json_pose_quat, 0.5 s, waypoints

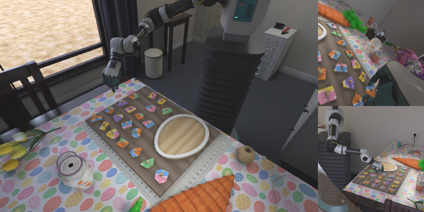R 468 -544 156, 20 -1 -98, 97 13 20, 11, tips 15 28 124, 15 66 126, 6 43 74, -10 41 66, -21 40 59. Base. Camera 1112 -89 723, -70 -24 -67, -32 95 0
{"arm": {"position": [0.468, -0.544, 0.156], "rotation": [0.078, 0.657, 0.747, 0.065], "gripper": 0.011, "thumb": [0.015, 0.028, 0.124], "index": [0.015, 0.066, 0.126], "middle": [0.006, 0.043, 0.074], "ring": [-0.010, 0.041, 0.066], "little": [-0.021, 0.040, 0.059]}, "base": [0.000, 0.000, 0.000]}

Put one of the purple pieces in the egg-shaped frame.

{"arm": {"position": [0.429, -0.550, 0.138], "rotation": [0.001, 0.617, 0.787, 0.002], "index": [0.015, 0.065, 0.126], "middle": [0.006, 0.043, 0.075]}}
